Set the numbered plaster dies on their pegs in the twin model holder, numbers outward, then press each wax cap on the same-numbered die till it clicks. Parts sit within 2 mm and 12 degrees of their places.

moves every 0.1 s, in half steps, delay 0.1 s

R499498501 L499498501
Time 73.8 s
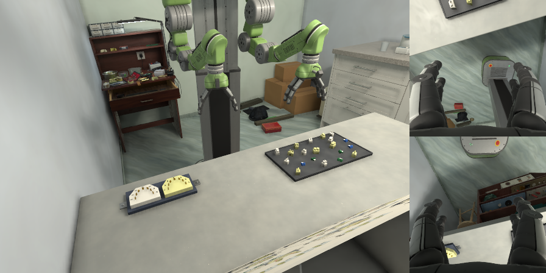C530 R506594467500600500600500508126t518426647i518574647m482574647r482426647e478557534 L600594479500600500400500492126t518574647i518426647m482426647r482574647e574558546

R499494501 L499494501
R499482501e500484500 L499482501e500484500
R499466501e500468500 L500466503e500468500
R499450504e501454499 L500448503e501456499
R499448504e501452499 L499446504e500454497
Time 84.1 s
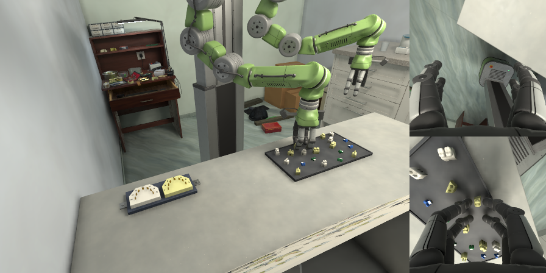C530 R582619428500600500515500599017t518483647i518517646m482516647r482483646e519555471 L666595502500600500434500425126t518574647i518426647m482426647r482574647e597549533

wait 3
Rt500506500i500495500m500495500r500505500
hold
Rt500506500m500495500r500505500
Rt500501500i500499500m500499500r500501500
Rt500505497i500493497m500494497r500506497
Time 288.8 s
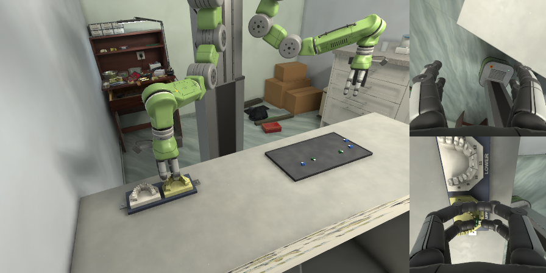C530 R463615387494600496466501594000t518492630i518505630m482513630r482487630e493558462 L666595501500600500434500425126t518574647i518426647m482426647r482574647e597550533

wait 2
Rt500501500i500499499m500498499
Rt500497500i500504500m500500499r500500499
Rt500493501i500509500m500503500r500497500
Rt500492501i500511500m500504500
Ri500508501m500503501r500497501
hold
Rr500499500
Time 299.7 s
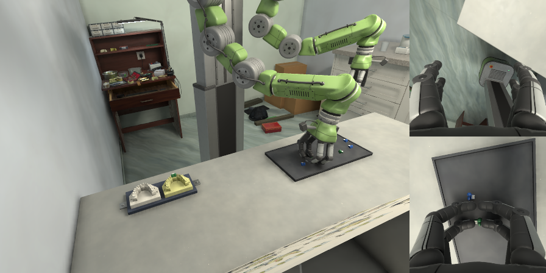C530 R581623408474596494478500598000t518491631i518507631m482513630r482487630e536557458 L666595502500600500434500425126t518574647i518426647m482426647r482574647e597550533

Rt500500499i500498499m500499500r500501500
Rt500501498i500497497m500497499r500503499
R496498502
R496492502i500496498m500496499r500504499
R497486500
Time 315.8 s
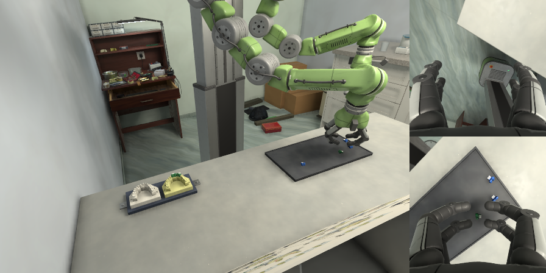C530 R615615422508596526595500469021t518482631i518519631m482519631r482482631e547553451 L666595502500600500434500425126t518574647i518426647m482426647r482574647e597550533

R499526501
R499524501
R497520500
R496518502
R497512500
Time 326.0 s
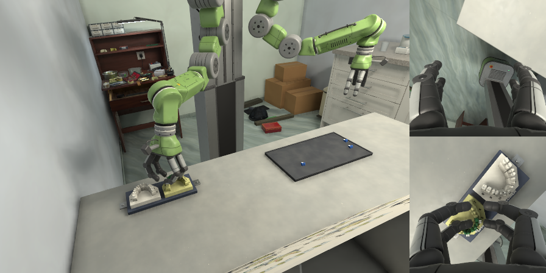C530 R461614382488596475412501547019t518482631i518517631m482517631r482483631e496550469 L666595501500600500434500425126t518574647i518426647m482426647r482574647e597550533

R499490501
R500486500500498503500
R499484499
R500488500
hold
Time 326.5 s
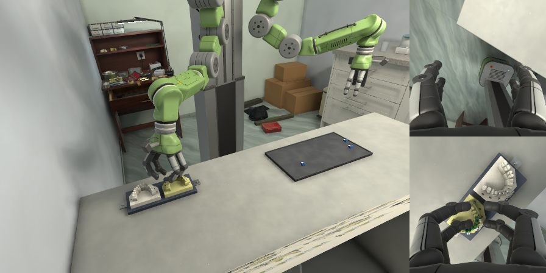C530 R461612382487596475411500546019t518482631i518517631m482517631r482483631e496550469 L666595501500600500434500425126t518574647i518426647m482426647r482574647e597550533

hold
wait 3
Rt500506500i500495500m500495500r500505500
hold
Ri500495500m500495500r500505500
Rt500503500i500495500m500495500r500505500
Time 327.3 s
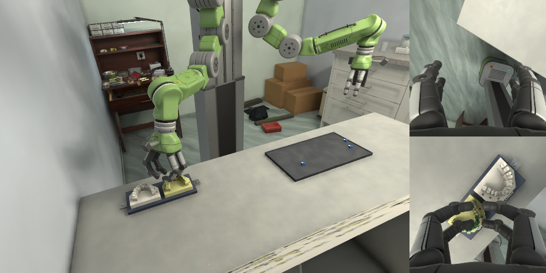C530 R461611381487596475411500546010t518487631i518514631m482514631r482487631e496550469 L666595501500600500434500425126t518574647i518426647m482426647r482574647e597550533

Rt500503500i500495500m500495500r500505500
Rt500503500i500495500m500495500r500505500
Rt500504500i500495500m500494500r500506500
Rt500504500i500495500
R500510500t500504500
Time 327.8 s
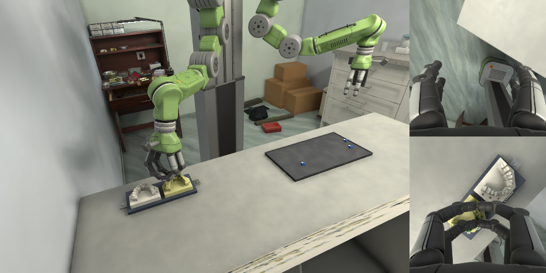C530 R461611381487596475411500546000t518492631i518507631m482507631r482493631e496550469 L666595501500600500434500425126t518574647i518426647m482426647r482574647e597550533

R497530497t500502498i500496498m500495497r500505497
R497538497t500502498i500496497r500505497
R497540500m500494498
R497538500i500496498
R497536500
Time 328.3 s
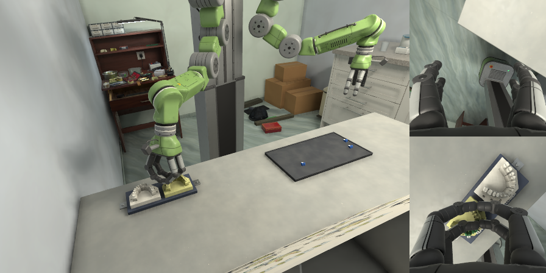C530 R461614381487596475411500546000t518493631i518506631m482508629r482496626e496551468 L666595503500600500434500425126t518574647i518426647m482426647r482574647e597550533

hold
hold
hold
R500518503500498500500
R500500506i500497498e505492513 Le500502500
R500488506500500500500
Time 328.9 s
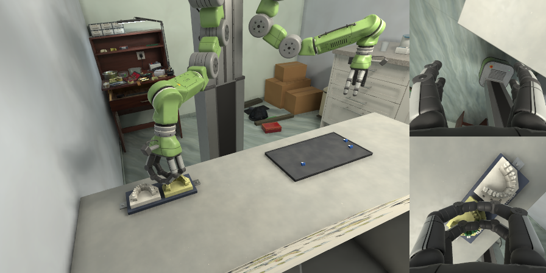C530 R461613381488596476411500546000t518493631i518506631m482508630r482495626e495550467 L666595502500600500434500425126t518574647i518426647m482426647r482574647e597550533

R500478506t500501499
R502480504
hold
Rm500495497
Rr500503499
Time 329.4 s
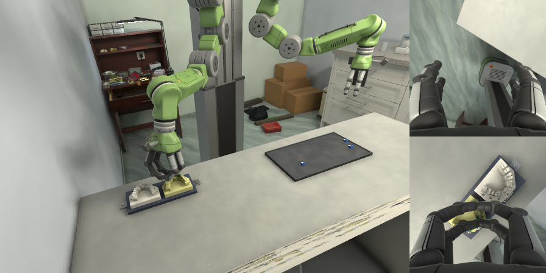C530 R462610381488596476411500546000t518493631i518505630m482507632r482495630e496548469 L665595501500600500434500425126t518574647i518426647m482426647r482574647e597551533

hold
hold
R499498501m500496497
Rr500502499
Re500510500
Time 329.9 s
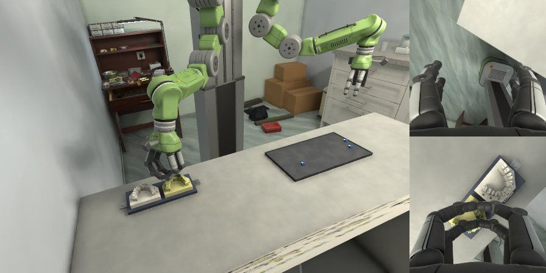C530 R462610381488596476411500546000t518493631i518505630m482507632r482495630e496548469 L666595501500600500434500425126t518574647i518426647m482426647r482574647e597550533

hold
hold
R501484501i500498499
R507472504t500499499i500500499m500499497r500499499
R531468511500502500500t500494500i500507500m500506499r500492501
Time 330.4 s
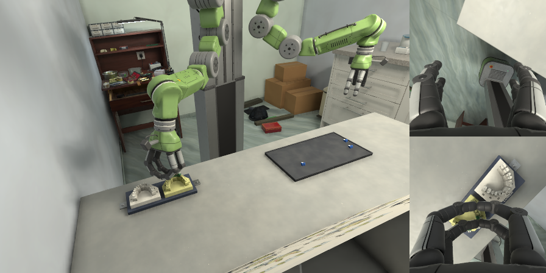C530 R462609381488596476411500546000t518493631i518505630m482507632r482495630e496549469 L666595501500600500434500425126t518574647i518426647m482426647r482574647e598551533

R563474518501506499500t500489500i500513500m500512499r500486501
R595480525504510498500t500489500i500513500m500512500r500487501
R615486530504512498500t500493500
R627490532504514498500t500498500i500504500
R629494532504516496500m500501500r500499500
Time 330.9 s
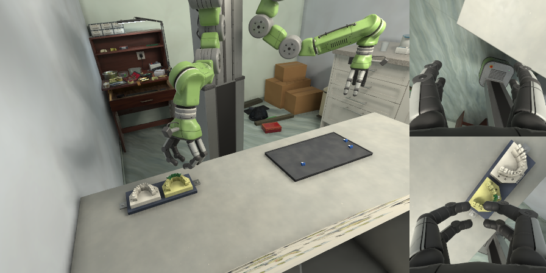C530 R480603386486597478414500551021t518481630i518518630m482518630r482481631e500548476 L666595502500600500434500425126t518574647i518426647m482426647r482574647e598551533

R631496534504516496500
R631498534506516494500
R629498532506516494500r500501500
R629500532504514496500t500501500i500499500m500499500
R631500534504514496500
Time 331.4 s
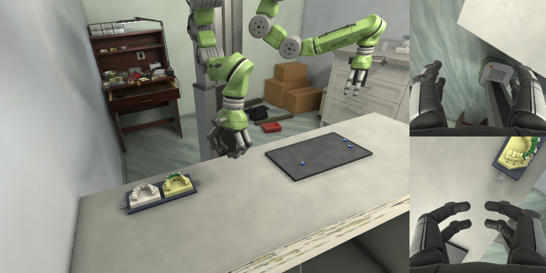C530 R514602395486598483422500563022t518481630i518519630m482520631r482480631e502548479 L666595502500600500434500425126t518574647i518426647m482426647r482574647e598551533

R631500534506516494500
R631500534504516493500
R631502534504516493500
R629502532504514493500
R629502532504514493500
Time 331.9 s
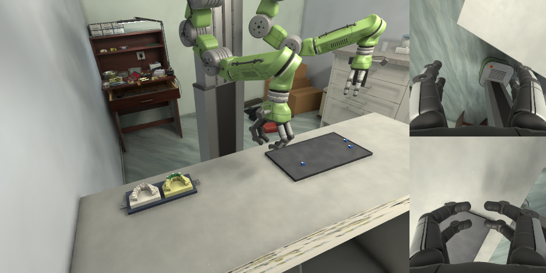C530 R547602404487598488431500573020t518482630i518518630m482519630r482481631e509549473 L666595502500600500434500425126t518574647i518426647m482426647r482574647e598551533

R632502532503516494500
R632504532504516496500
R631504531504516493500
R629506532504514493500
R629508532504514493500
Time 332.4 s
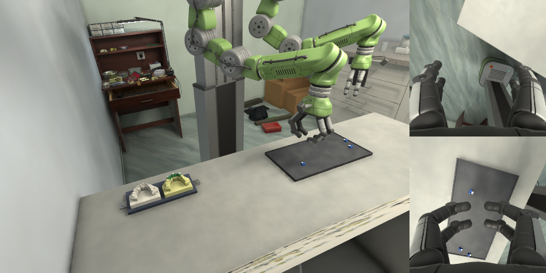C530 R581603412489599492442500581020t518482630i518518630m482519630r482481631e527548464 L666595502500600500434500425126t518574647i518426647m482426647r482574647e597551533

R629512532503516494500
R624518530501516493500
R612526527501514493500
R585536521501510493500
R557542516501508493500
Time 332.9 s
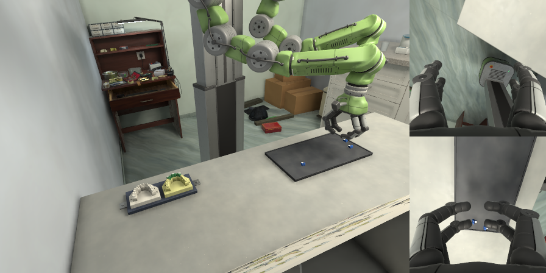C530 R613608421491600496453499588020t518482630i518518630m482519630r482481631e550543459 L666595502500600500434500425126t518574647i518426647m482426647r482574647e597551533

R528536508
R509524503
R499512499
hold
hold
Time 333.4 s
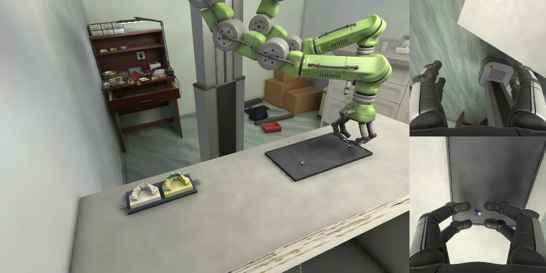C530 R622616423493600497456500590020t518482630i518518630m482519630r482481631e556542458 L666595502500600500434500425126t518574647i518426647m482426647r482574647e597551533

hold
hold
hold
hold
R494498497
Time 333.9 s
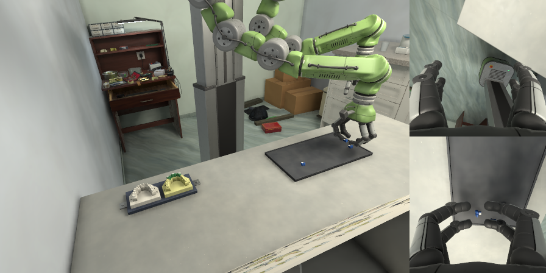C530 R622616423494600497456500590020t518482630i518518630m482519630r482481631e556542457 L666595502500600500434500425126t518574647i518426647m482426647r482574647e597551533

hold
hold
hold
R497510503
R497520503500498500500
R497524503
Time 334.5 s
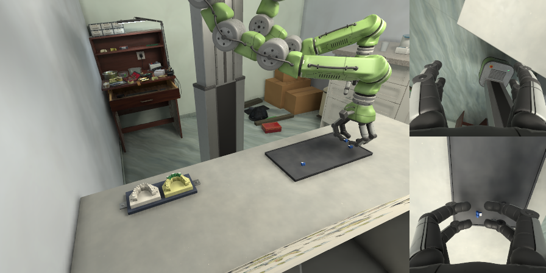C530 R622616422494600497456500590020t518482630i518518630m482519630r482481631e556542457 L666595502500600500434500425126t518574647i518426647m482426647r482574647e597551533

R496524502
R496522502
R497518500
R497512500
R496508502
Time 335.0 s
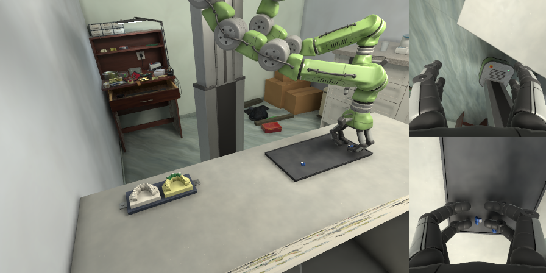C530 R622623423494600497456500590020t518482630i518518630m482519630r482481631e557543457 L666595502500600500434500425126t518574647i518426647m482426647r482574647e597551533

Re501514499
hold
hold
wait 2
Rt500504500i500496500m500495500r500505500
hold
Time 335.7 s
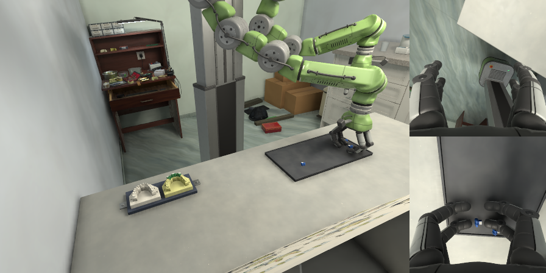C530 R622624423494600497456500590020t518482630i518518630m482519630r482481630e557544457 L666595502500600500434500425126t518574647i518426647m482426647r482574647e597551533

Rt500504500i500496500
Rt500503500i500496500m500495500r500505500
R497500500t500503500i500496500m500496500
Rt500503500i500496500m500495500r500504500
Rt500503500i500496500m500501500r500499500
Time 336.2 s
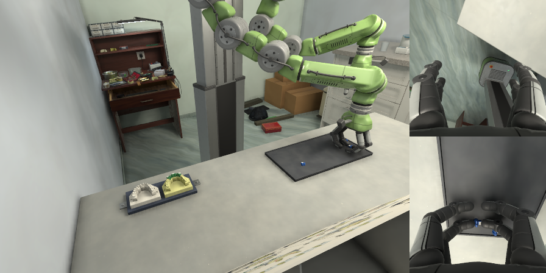C530 R622624423494600497456500590009t518487631i518513630m482513630r482487630e557544457 L666595502500600500434500425126t518574647i518426647m482426647r482574647e597551533

Rt500504500i500496500
Rt500504500i500496500
Rt500504500i500495500
Rt500504500
Rt500499499i500499499m500499500r500501500
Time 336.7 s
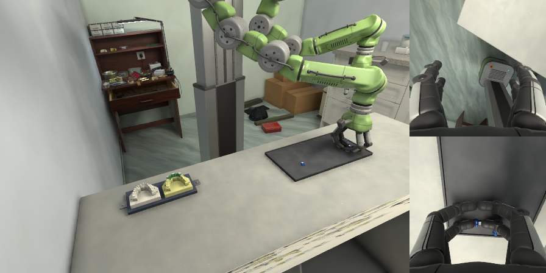C530 R622624423494600497456500590000t518493631i518507630m482514630r482487630e557544457 L666595502500600500434500425126t518574647i518426647m482426647r482574647e597551533

Rt500500498i500498498m500497499r500503499
hold
R497496503t500502499i500497499m500496499r500504499
R497490503m500497499
R497484500r500503499
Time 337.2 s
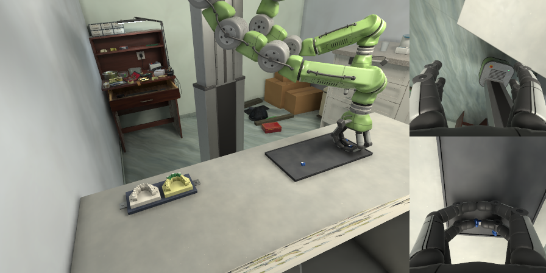C530 R621624423494600497456500590000t518493630i518506630m482513630r482487630e557544457 L666595502500600500434500425126t518574647i518426647m482426647r482574647e597551533

R497482500i500498499
R497486500
hold
hold
hold
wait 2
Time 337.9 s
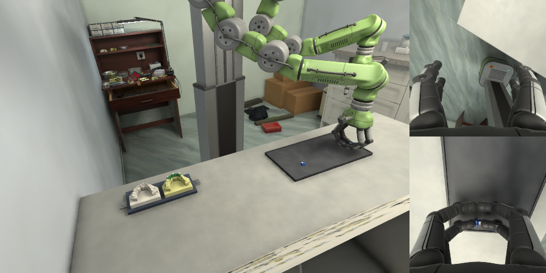C530 R622621423494600497456500590000t518493630i518506630m482513630r482487630e557544457 L666595502500600500434500425126t518574647i518426647m482426647r482574647e597551533

hold
R497478500
R494460500e493502502
R476446496e477512503
R452448490e460522504
R416456481
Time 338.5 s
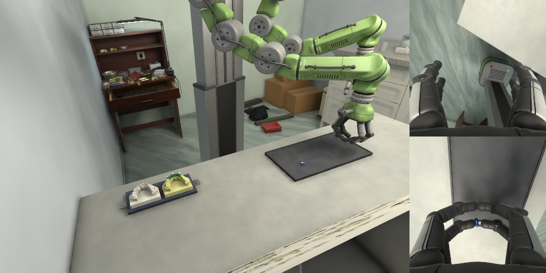C530 R619613422494600497456500590000t518493630i518506630m482513630r482487630e554545458 L666595502500600500434500425126t518574647i518426647m482426647r482574647e597551533

R385468476500502500500
R366478472
R363484469501502501500
R362490468500502503500
R362494468500502503500
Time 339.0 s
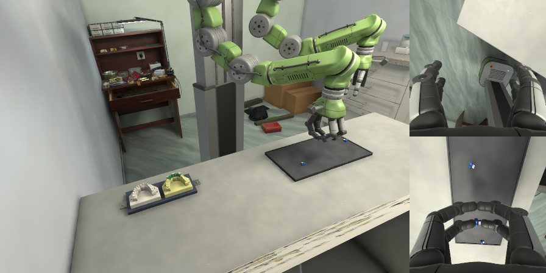C530 R592607416495600497457501590000t518493630i518506630m482513630r482487630e533554462 L666595502500600500434500425126t518574647i518426647m482426647r482574647e597551533

R362496471500502503500
R361496469
R361496469500502503500
R361498469
R361498469499502501500
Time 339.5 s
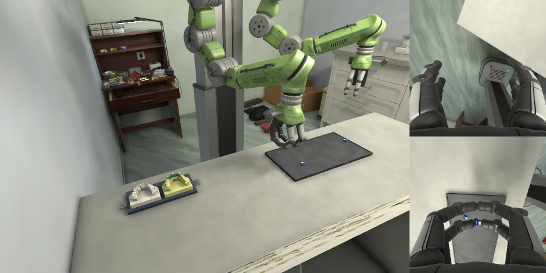C530 R554605406495600497458501591000t518493630i518506630m482513630r482487630e513557468 L666595502500600500434500425126t518574647i518426647m482426647r482574647e597551533

R362500468499502501500
R362500468
R363500469500502503500
R363500469500504503500
R361500469e484488490 Le500502500
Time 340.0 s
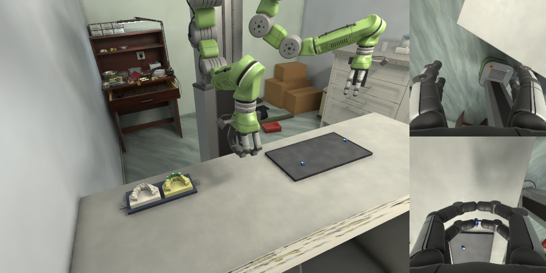C530 R519605398495600497460501592000t518493630i518506630m482513630r482487630e504557473 L666595502500600500434500425126t518574647i518426647m482426647r482574647e597551533

R359500468499502501500
R361502469
R361504469499502501500
R362502468
R361502469499502501500
